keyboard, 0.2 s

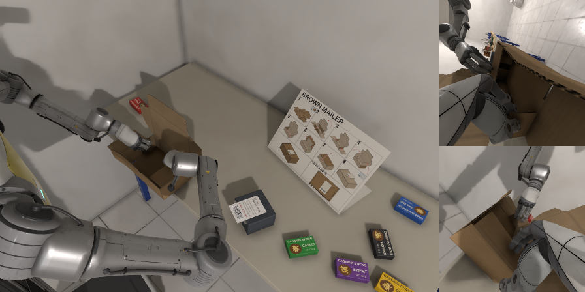R -166 948 748, 22 92 31, -74 -5 67, 59, tips 12 13 134, 24 88 134, 7 89 135, -11 90 131. L -334 993 916, 48 78 39, -68 6 73, 0, tips 16 -33 133, 23 -46 132, 6 -46 132, -11 -52 131. Base. Camera 1890, -1 73 68, 100 1 0

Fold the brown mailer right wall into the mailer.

R> r6 s1 z2 index 1 1 1 L> thumb 0 0 -1
